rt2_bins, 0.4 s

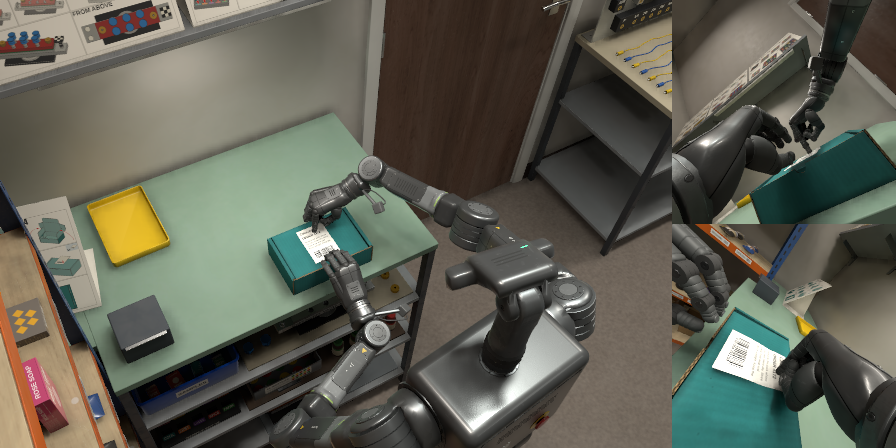R 645 -68 942, 9 32 -94, 28 90 33, 0, tips 21 44 80, 17 48 125, 6 43 74, -10 40 66, -22 38 59. L 513 -46 966, 91 -16 -38, -37 7 -93, 13, tips 15 -33 125, 21 -61 126, 4 -60 125, -12 -61 122, -27 -63 109. Base. Camera -277 552 2360, 50 -37 -78, -58 -81 2

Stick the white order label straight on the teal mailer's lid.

0 128 128 128 128 128 128 255 128 128 128 128 128 128 128 128 128 128 128 128 128 128 128 144 127 142 134 165 133 255 128 122 128 128 133 128 128 132 129 128 132 128 128 132 128 128 128 128
